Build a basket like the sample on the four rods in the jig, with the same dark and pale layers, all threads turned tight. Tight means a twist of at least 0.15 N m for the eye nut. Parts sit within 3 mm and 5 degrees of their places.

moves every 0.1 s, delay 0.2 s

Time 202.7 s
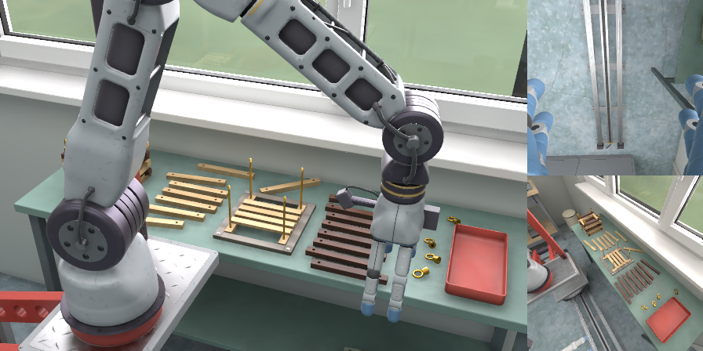C531 R546645420500600499534501594126t518426647i518574647m482574647r482426647e469531435

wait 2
R500499500e497503500
Re495507501
Re493510501
Re492512501
Re491515501
Re491517501
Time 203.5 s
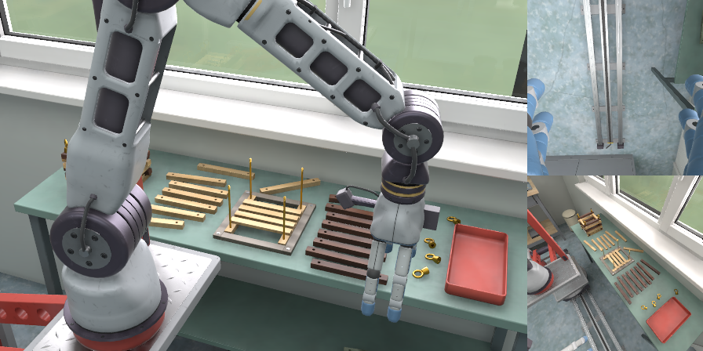C531 R546645420500600499534501594126t518426647i518574647m482574647r482426647e467533435

Re491517501
Re492516501
R500500500e493515501
R500501500e495512500
Re497509500
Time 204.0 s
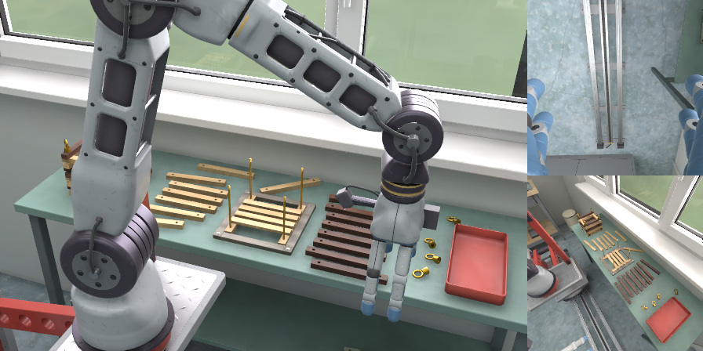C531 R546645420500600499535501594126t518426647i518574647m482574647r482426647e463541436

hold
hold
hold
hold
R507502506t500502500i500498500m500498500r500502500
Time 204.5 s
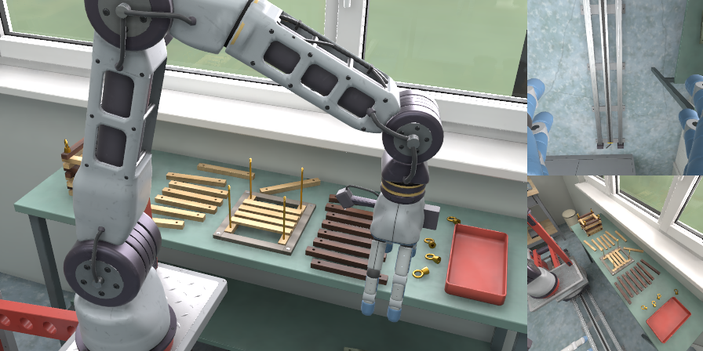C531 R546645420500600499535501594126t518426647i518574647m482574647r482426647e461545436

R517503513t500505500i500495500m500495500r500505500
R530506523t500509500i500492500m500492500r500508500
R540507531t500510500i500490500m500490500r500510500
R548509537t500510500i500489500m500489500r500511500
R550509539t500507500i500489500m500489500r500511500
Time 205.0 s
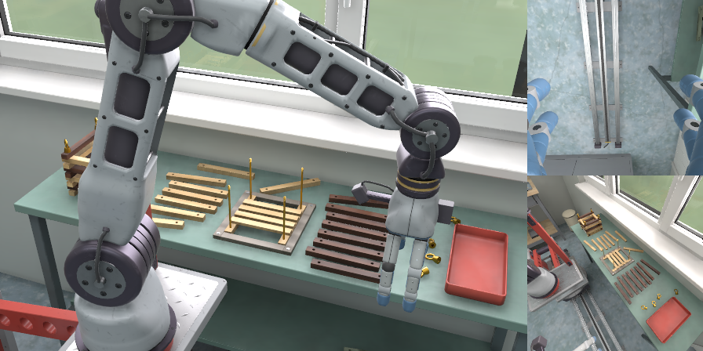C531 R555646427499600499535501594118t518433647i518567647m482567647r482433647e467546436

R551509539t500506500i500489500m500489500r500511500
R550508539t500505500i500489500m500489500r500511500
R551509539501500499500t500506500i500489500m500489500r500511500
R551509539t500507500i500489500m500489500r500511500
R551509539t500508500i500489500m500489500r500511500
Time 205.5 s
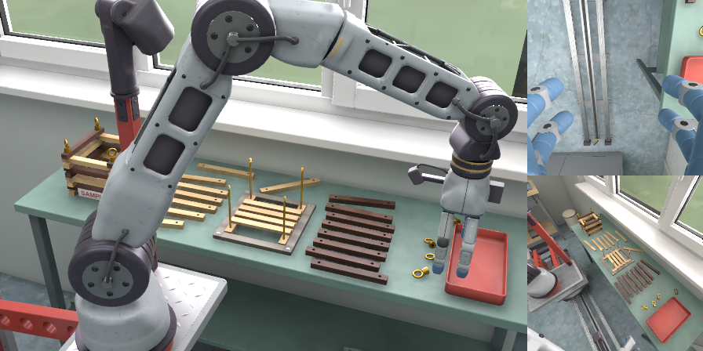C531 R580650446499600499535501594090t518445647i518550647m482550647r482450647e490555442

R550509539t500508500i500489500m500489500r500511500
R549509538t500509500i500488500m500488500r500512500
R545509535t500509500i500488500m500488500r500512500
R535507528t500509500i500488500m500488500r500512500
R524504519t500509500i500489500m500489500r500511500
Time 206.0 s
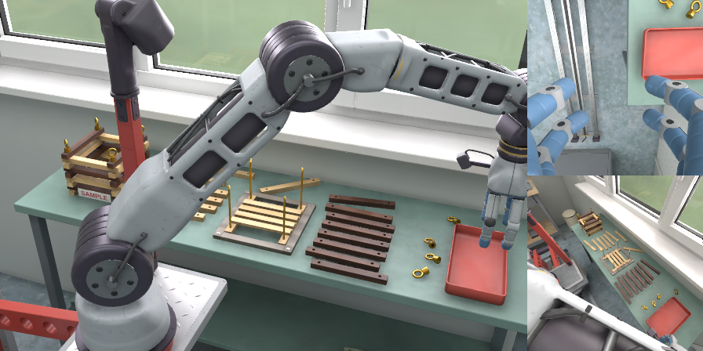C531 R606655466499600499535501594061t518457647i518534647m482534647r482466647e512573451

R512501509t500510500i500494500m500494500r500506500
R505501503t500511500i500495500m500495500r500505500
Rt500511500
Rt500504499i500493498m500493498r500507498
Rt500512496i500481493m500481493r500519493
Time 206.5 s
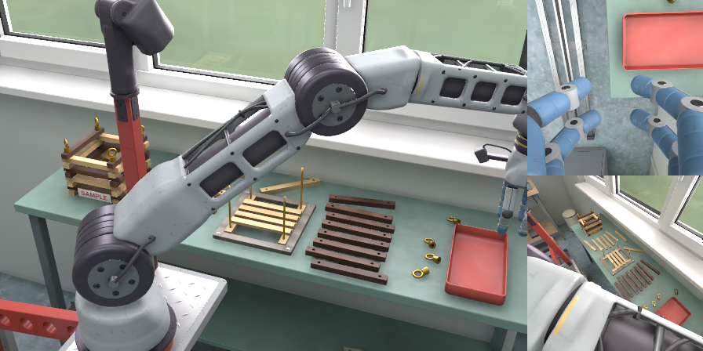C531 R615656473500600499535501594034t518472647i518522647m482522647r482478647e522585456

Rt500503500i500501500m500501500r500499500 B497500501
B489500505
B476500510
Ri500505501m500505501r500495501 B462500516
B450500520
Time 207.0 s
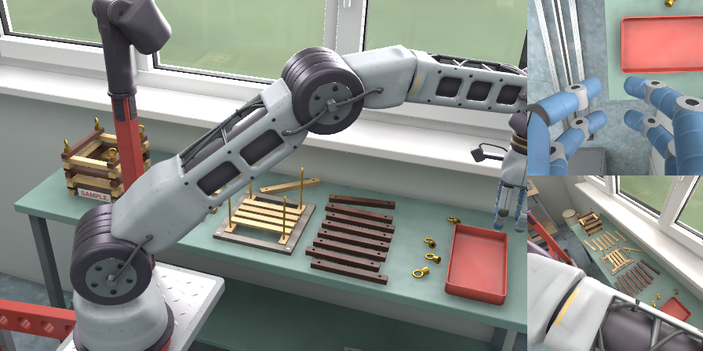C531 R612656475500600500534500594023t518480647i518518646m482518646r482482646e521585457

B441501524
B435503527
B432504529
B432505529
B434506528
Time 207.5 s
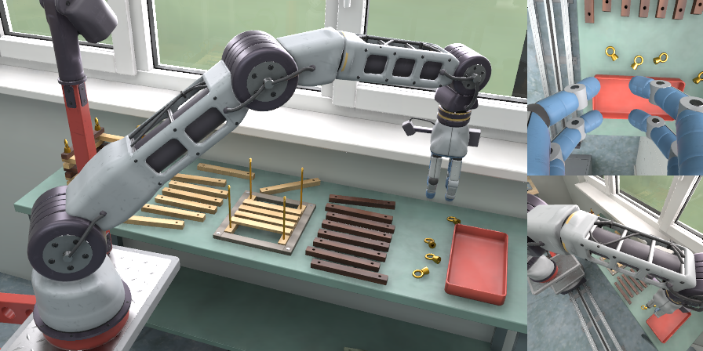C531 R585656505500600500526500596026t518479647i518521647m482521647r482479647e498585477

B439507526
B447508523
B457507518
B469505513
B481503508
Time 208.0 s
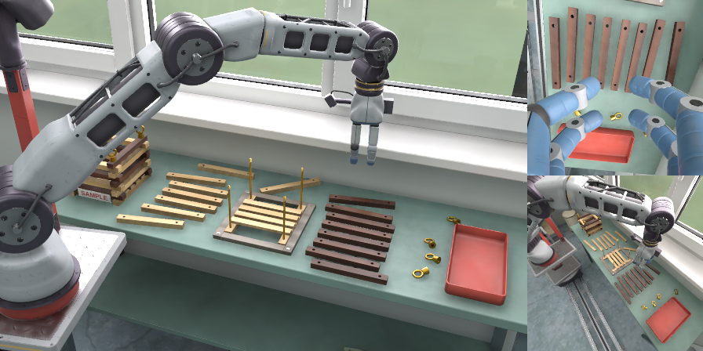C531 R552656539500600499517501598026t518479647i518521647m482521647r482479647e466584503

hold
R500500499
hold
hold
hold
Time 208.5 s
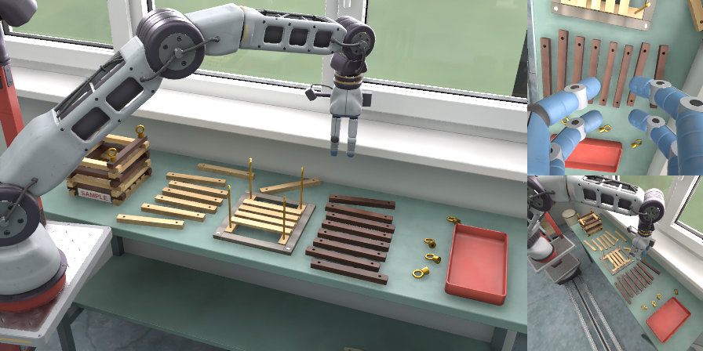C531 R545656545500600499516500599026t518479647i518521647m482521647r482479647e457584511

R499506493500501500500
R499513483500502500500
R499524469500504500500
R498532459500505500500
R497539452500506500500
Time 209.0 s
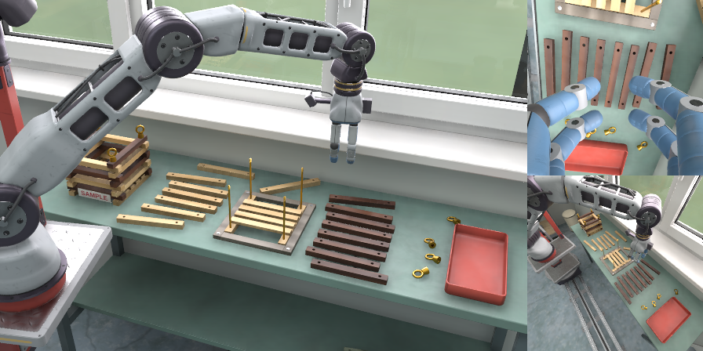C531 R545660541500600500517500598026t518479647i518521647m482521647r482479647e457583509

R497540449500507500500
R497541448500507500500
R497542449500507500500
R497542453500506500500
R497541458500505500500
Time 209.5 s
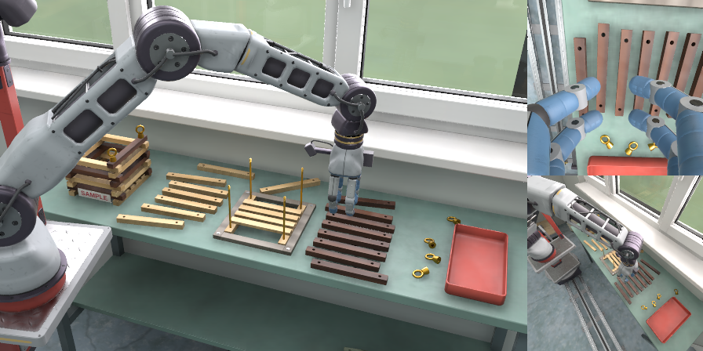C531 R543680516500600500528500596026t518479647i518521647m482521647r482479647e458580498

R498535472499504500500
R499527487
R500516498
hold
hold
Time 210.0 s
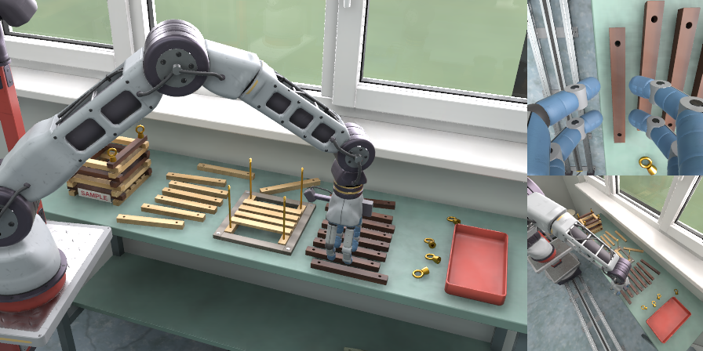C531 R542697502500600500535500594026t518479647i518521647m482521647r482479647e463584491

hold
R499509501
R499518502
R499522502
R500517501
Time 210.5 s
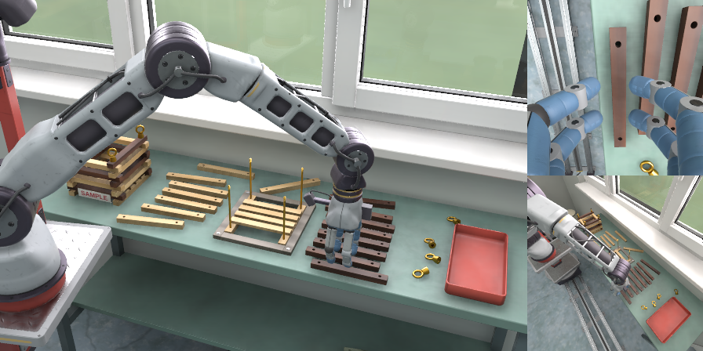C531 R542700502500600499535501594026t518479647i518521647m482521647r482479647e463585491

R500513500
R500511500
hold
R500502500
R500500499
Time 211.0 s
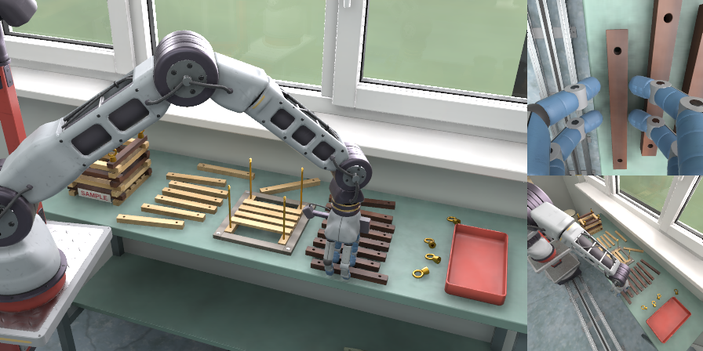C531 R542708502500600499535501594026t518479647i518521647m482521647r482479647e466589491

R499501498
R499501498
R499501498
R500501498
R500502498
